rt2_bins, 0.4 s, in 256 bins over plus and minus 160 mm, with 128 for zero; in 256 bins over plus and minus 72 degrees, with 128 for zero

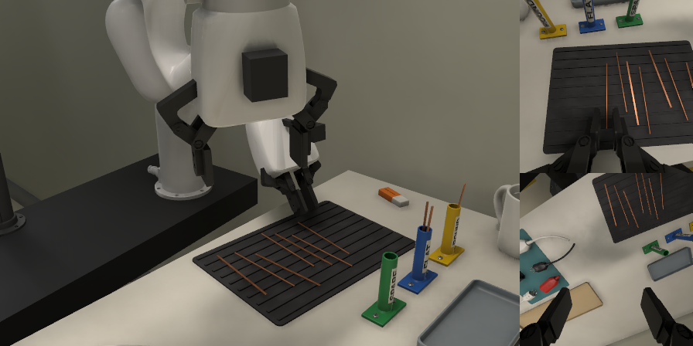R 530 -25 243, -1 7 -100, 56 83 5, 89. L 416 250 55, 58 -17 -79, -28 -96 0, 16. Camera 825 -405 445, -55 73 -41, 80 60 0

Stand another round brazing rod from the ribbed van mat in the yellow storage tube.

0 128 128 128 128 128 128 0 127 129 113 128 128 128 209
